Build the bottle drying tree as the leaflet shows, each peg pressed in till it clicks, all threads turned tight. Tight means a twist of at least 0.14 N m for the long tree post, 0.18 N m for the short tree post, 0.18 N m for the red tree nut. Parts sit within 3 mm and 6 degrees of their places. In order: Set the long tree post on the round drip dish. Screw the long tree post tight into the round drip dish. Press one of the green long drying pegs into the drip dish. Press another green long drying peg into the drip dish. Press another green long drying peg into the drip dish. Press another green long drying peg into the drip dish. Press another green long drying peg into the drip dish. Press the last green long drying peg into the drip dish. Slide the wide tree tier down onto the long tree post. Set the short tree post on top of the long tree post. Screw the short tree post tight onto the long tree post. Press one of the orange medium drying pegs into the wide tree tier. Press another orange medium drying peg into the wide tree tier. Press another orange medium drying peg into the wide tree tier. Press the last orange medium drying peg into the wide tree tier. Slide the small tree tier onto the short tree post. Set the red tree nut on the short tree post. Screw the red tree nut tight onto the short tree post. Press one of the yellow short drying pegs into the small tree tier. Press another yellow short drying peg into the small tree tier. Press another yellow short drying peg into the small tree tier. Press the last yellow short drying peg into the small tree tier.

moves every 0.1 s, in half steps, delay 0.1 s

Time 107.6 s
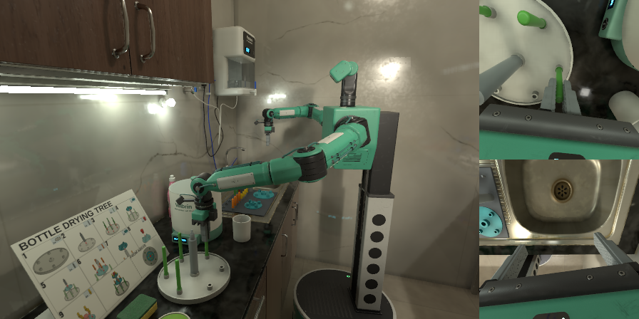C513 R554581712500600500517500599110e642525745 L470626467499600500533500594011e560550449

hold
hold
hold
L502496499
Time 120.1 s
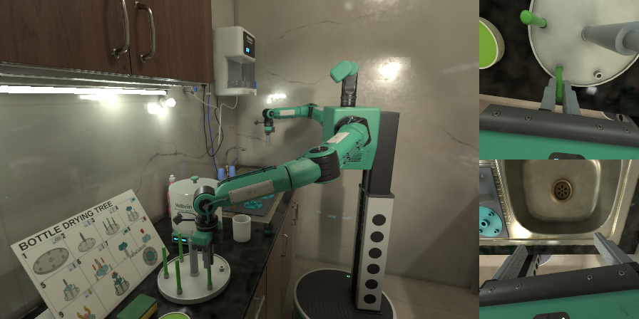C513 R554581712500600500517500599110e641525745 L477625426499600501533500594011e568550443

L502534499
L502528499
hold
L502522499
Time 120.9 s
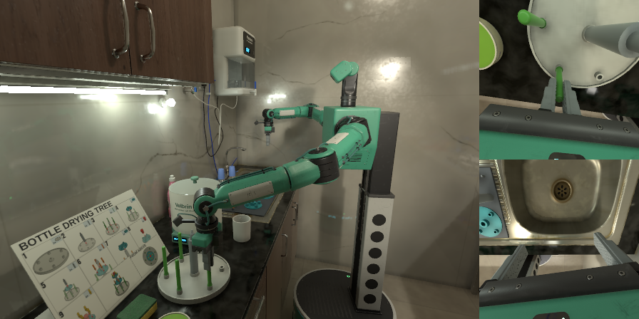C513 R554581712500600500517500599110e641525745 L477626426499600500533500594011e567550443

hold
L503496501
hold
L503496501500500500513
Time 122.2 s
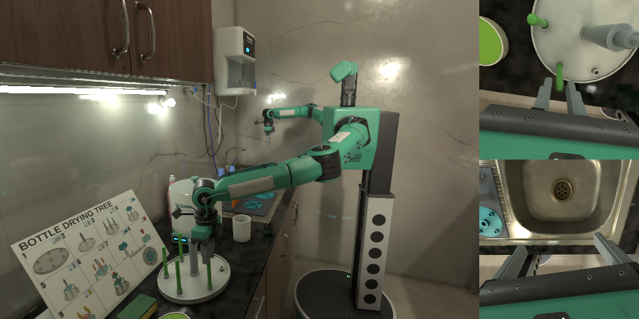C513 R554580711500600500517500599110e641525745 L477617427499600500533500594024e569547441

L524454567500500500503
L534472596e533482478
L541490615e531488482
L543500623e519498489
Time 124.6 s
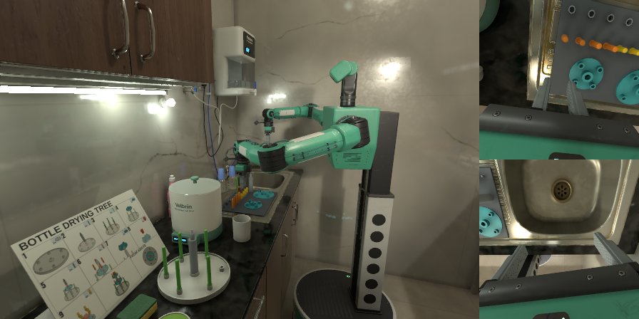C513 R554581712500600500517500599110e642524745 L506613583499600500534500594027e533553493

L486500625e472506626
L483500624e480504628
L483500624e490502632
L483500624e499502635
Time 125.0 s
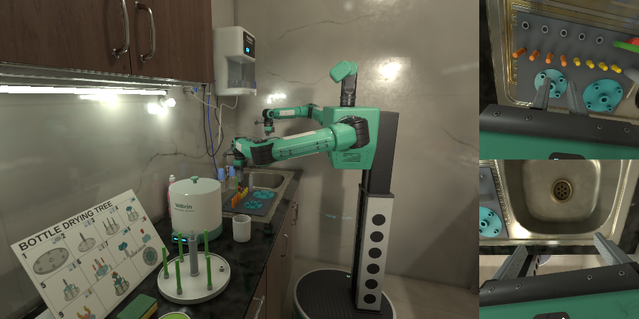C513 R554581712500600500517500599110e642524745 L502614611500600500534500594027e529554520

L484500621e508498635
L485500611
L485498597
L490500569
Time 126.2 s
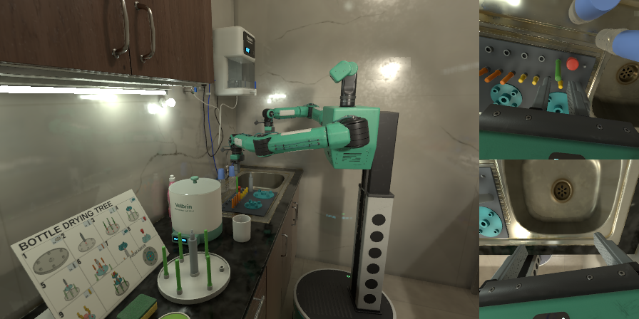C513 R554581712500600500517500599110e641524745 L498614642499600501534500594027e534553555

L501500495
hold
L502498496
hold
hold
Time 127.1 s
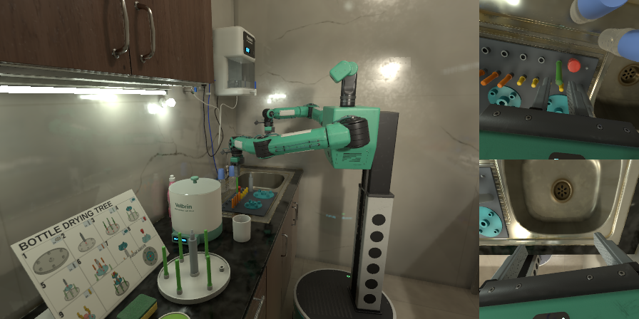C513 R554581712500600500517500599110e641524745 L498621642499600501534500594027e535557555

L502546496
L501532497e507510517
L501516497
hold
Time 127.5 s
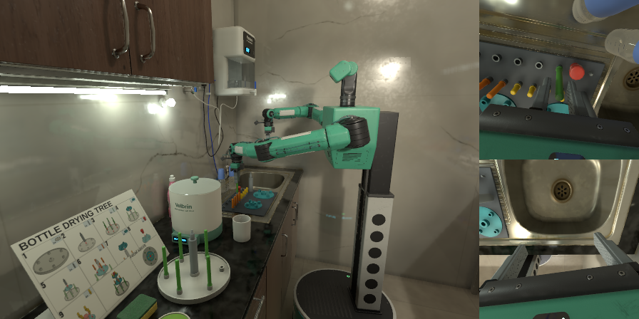C513 R554581712500600500517500599110e641524745 L497628642499600501534500594027e536560557

hold
L502496496500500500473
hold
hold
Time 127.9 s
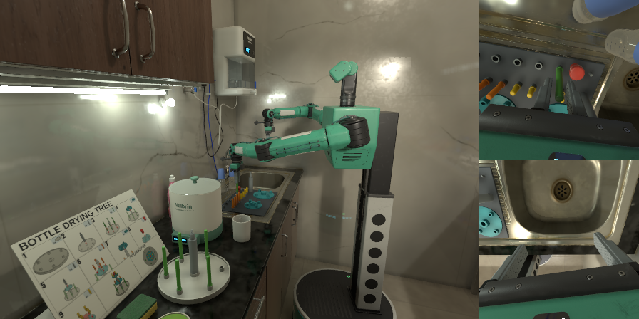C513 R554581712500600500517500599110e641524745 L497628642499600501534500594011e536560556

L503498498
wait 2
L502478496
L502454496
L501432495
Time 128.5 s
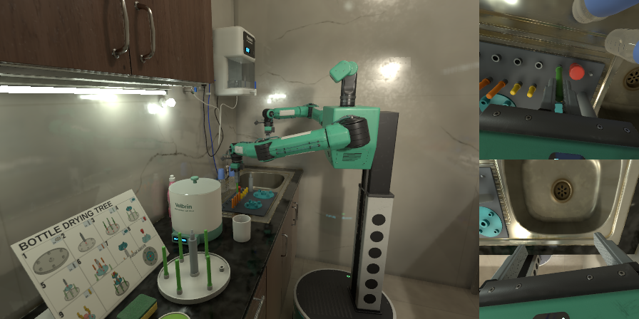C513 R554581712500600500517500599110e641524745 L498625642499600501534500594011e536558555

L504418486
L509406460
L514404429e470452422
L519428395
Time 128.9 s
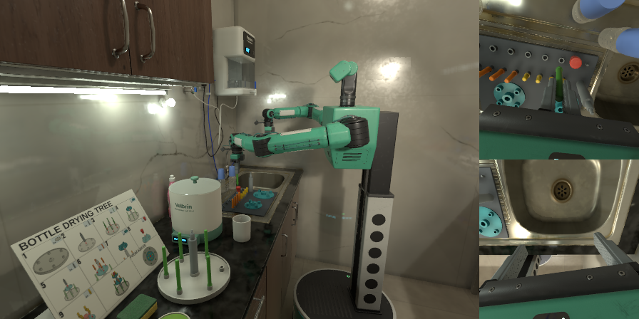C513 R554581712500600500517500599110e641524745 L499608636499600501534500594011e530549544

L523460375
L527484365
L529492364
L527496365e511500373
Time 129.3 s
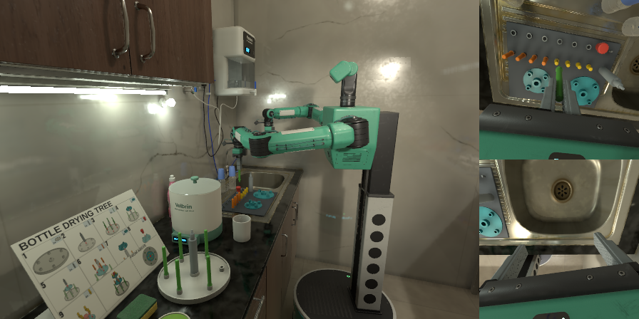C513 R554581712500600500517500599110e642525745 L503600610498600501534499594011e528548515

L527498365e519494375
L526498364
L522498361
L518498362
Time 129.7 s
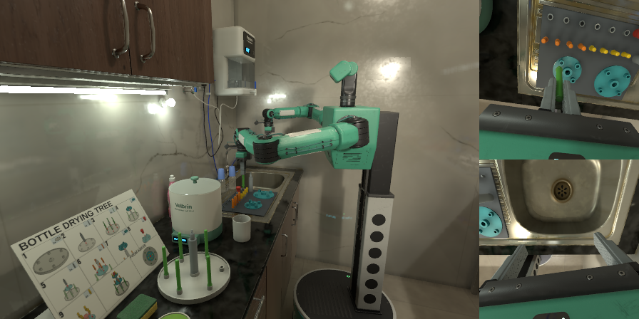C513 R554581712500600500517500599110e642525745 L508599582498600501534500594011e534548487

L513498362
L507498363e560486393
L503496363
L497496365
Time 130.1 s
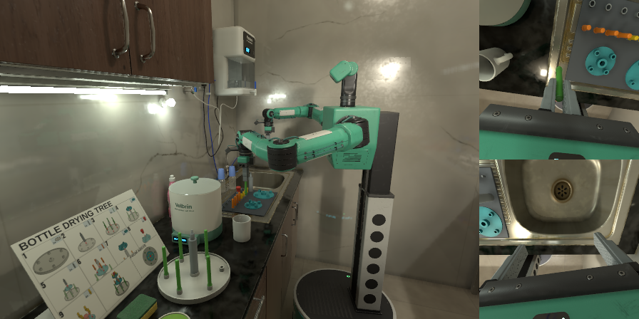C513 R554581712500600500517500599110e642525745 L510599552499600501534500594011e548546462

L491496363
L487496364
L481496367
L475496368e561486450
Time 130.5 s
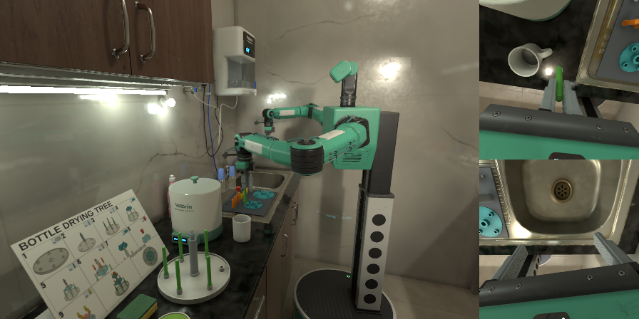C513 R554581712500600500517500599110e642525745 L507598523499600501534499594011e564544445

L469496369e554484458
L466496372e544490469
L464494373e537492476
L461494372e529494483
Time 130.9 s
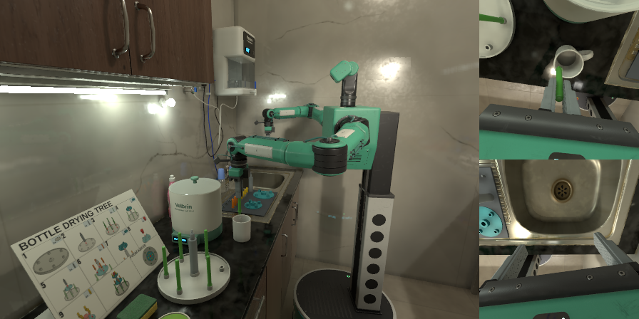C513 R554581712500600500517500599110e641525745 L499597495499600501534499594011e575541437

L460494373498498501500e521496488
L460498373e510496494
L459502376
L462522385
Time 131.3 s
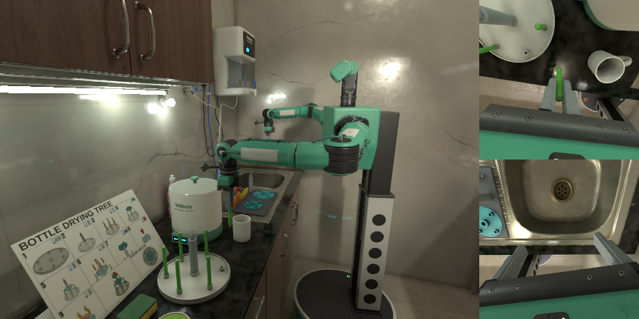C513 R554581712500600500517500599110e641524745 L490597467499600501533499594011e579540434

L467550401
L479570438
L491576473
L499570494
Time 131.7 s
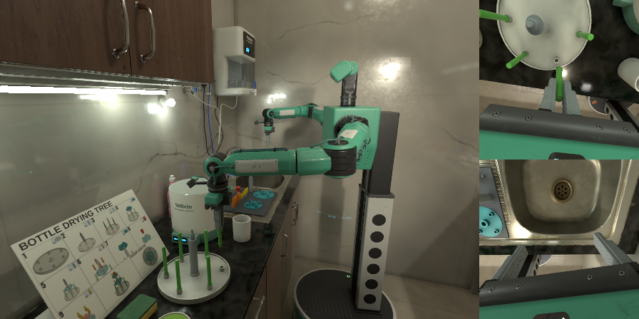C513 R554581711500600500517500599110e641524745 L484608449499600501533500594011e577544436

L503556501e486512508
L505530504
hold
L503498501
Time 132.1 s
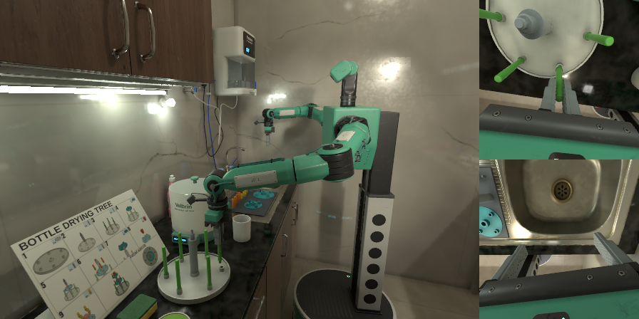C513 R554581711500600500517500599110e641524745 L484618449499600500533500594011e576546436

hold
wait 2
L502498503
L500498504
hold
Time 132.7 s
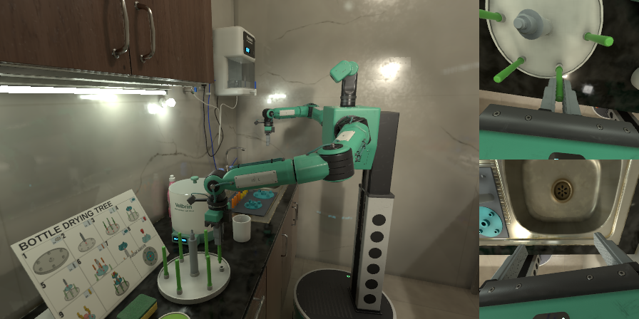C513 R554581712500600500517500599110e641524745 L484618449499600500533500594011e576546437

hold
hold
L510508497
L514518496
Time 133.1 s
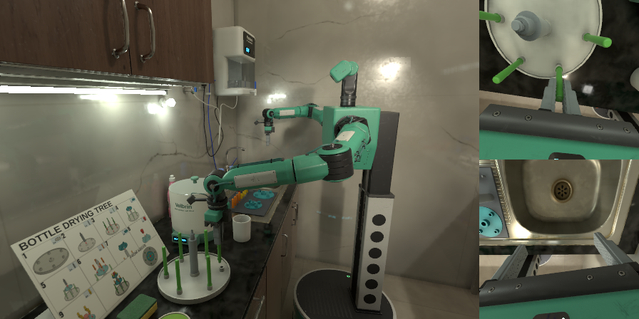C513 R554581712500600500517500599110e641524745 L484619449499600500533500594011e576546437

L512520497502500499500
L506518499
L503516501
L501514502
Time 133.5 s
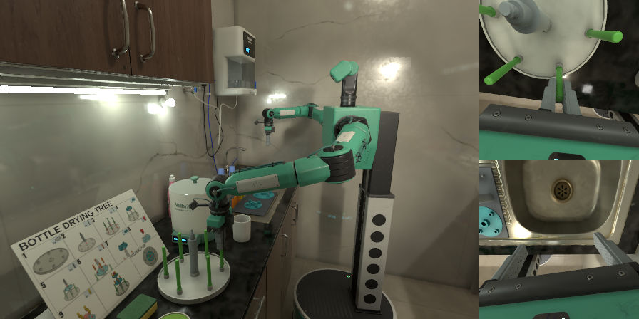C513 R554581712500600500517500599110e641524745 L485623449499600501533499594011e577547436

L503510501
hold
L503504501500500500500
hold
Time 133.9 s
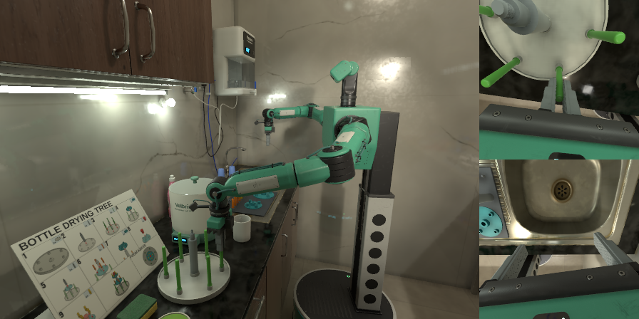C513 R554581712500600500517500599110e641524745 L485624449499600500533500594011e576547437

hold
L502514499
L502522499
L502528499
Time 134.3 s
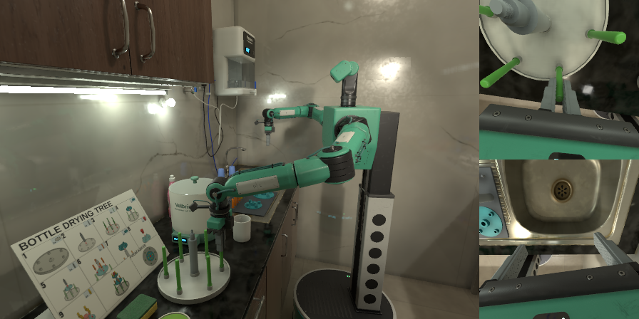C513 R555581712500600500517500599110e641524745 L485625449499600500533500594011e576548437

L502534499
L502532499
hold
L503520498
L503510498
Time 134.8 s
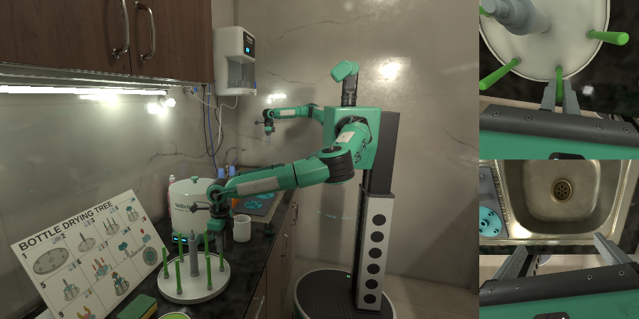C513 R555581712500600500517500599110e641524745 L485626449499600500533500594011e576548437

L503502498
L503496498
L504494500
hold
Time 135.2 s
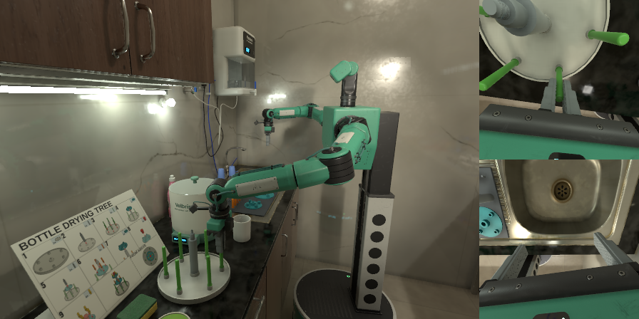C513 R554581711500600500517500599110e641525745 L485626449499600501533500594011e576548437

L503494501
hold
L503496501
hold
hold
hold
L503498501
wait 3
L503498501500500500513
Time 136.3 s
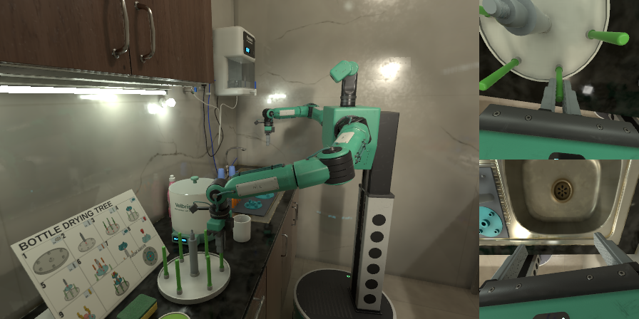C513 R554581712500600500517500599110e641524745 L485626449499600501533500594011e576548437

hold
hold
L503486501
L503470501
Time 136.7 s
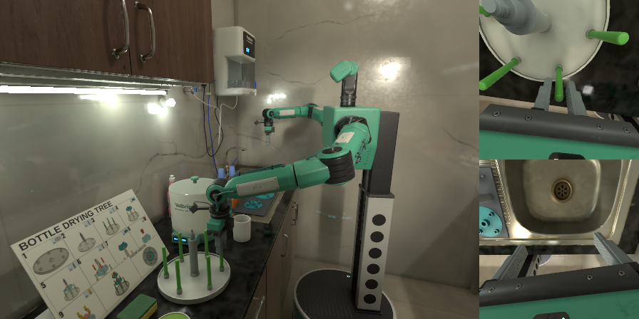C513 R554581712500600500517500599110e641524745 L485626449499600501533500594024e577548437

L502454499
L503446501
L509446523
L518452557500500500521
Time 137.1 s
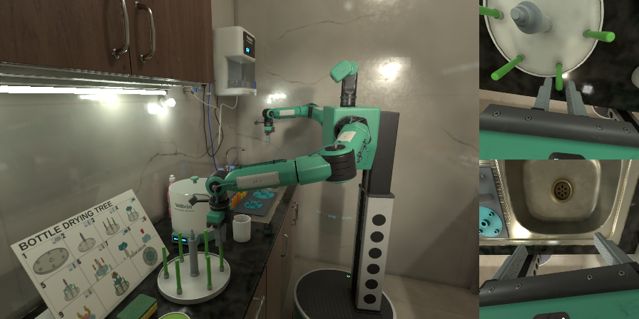C513 R554581711500600500517500599110e641524745 L486616449499600501533500594024e578545435

L526470591
L534492617
L539504628e485504509
L539506628e479504512
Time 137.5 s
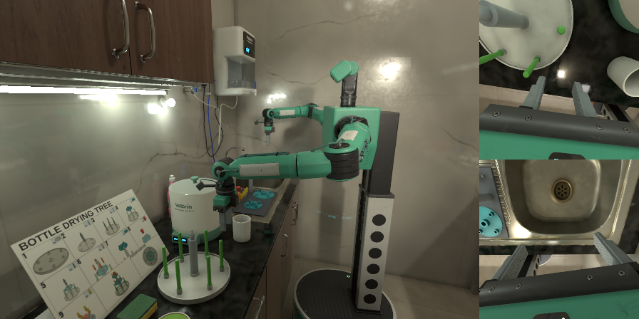C513 R554581712500600500517500599110e641524745 L491612470499600500533500594045e578545435

L539508628e471504517
L539508628
L539508628
L538508626
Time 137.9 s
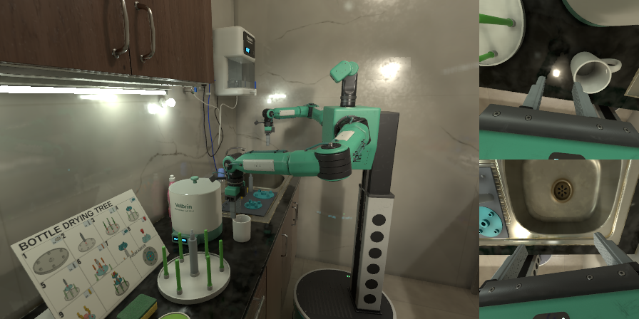C513 R554581712500600500517500599110e641525745 L500613498499600500533500594045e571547440

L538508626
L538506626
L538506626e437516558
L537508629
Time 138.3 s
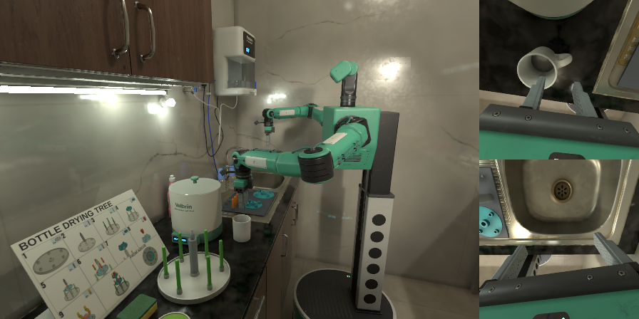C513 R554581712500600500517500599110e641525745 L508615526499600500533500594045e559551450

L536508627500502500500
L538508626
L539506625
L538506626e442520597
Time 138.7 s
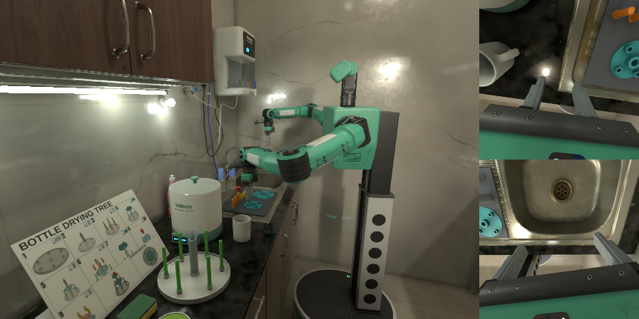C513 R554581712500600500517500599110e641525745 L516617554499600500534500594045e546557468

L538506626e446518604
L537506625e452520612
L538508626e460524617
L537508625e468522619
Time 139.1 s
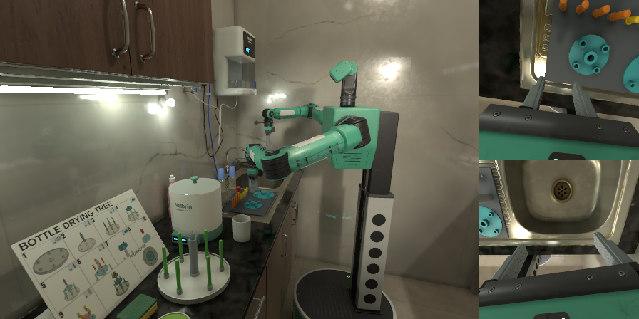C513 R554581712500600500517500599110e642525745 L524619582499600500534500594045e535561492

L537508625e476520624
L537506625e484516626
L539506625e493514625
L539508625e501512627
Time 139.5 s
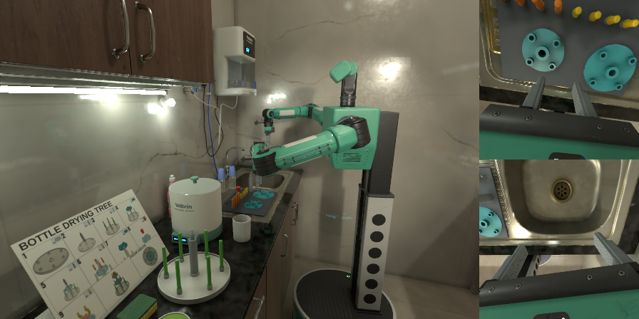C513 R554581712500600500517500599110e641524745 L532621610500600500534500594045e531565519

L534520612
L527538593
L519546559
L510544524
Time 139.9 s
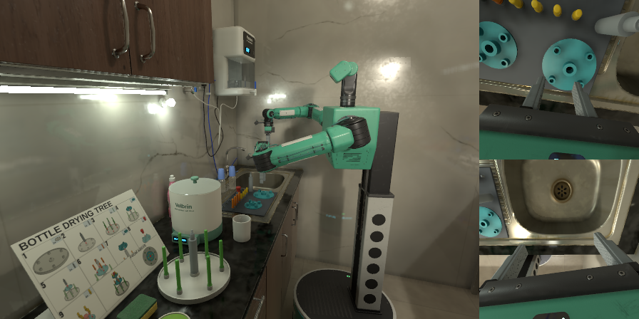C513 R554581712500600500517500599110e641525745 L539627633500600500534500594045e535569540

L503532501
hold
L501500497
L502498499
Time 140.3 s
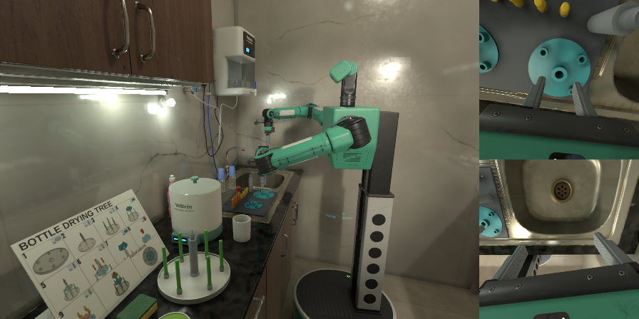C513 R554581712500600500517500599110e641524745 L539633634499600500534500594045e536572541

hold
hold
hold
L500498493
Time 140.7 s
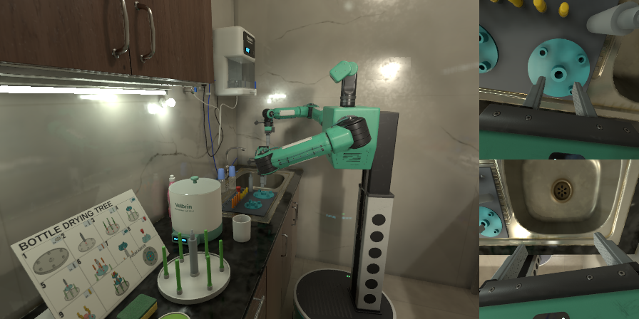C513 R554581712500600500517500599110e641525745 L539633635499600500534500594045e536572541

hold
hold
hold
L503514498
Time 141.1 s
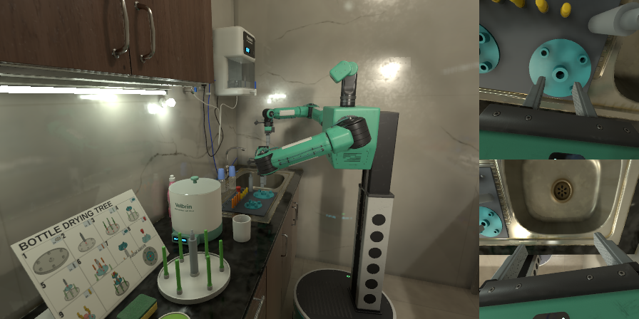C513 R554581712500600500517500599110e641525745 L539633634499600501534500594045e536572540

L503530498
L504544500
L503548501e510518508
L504542500
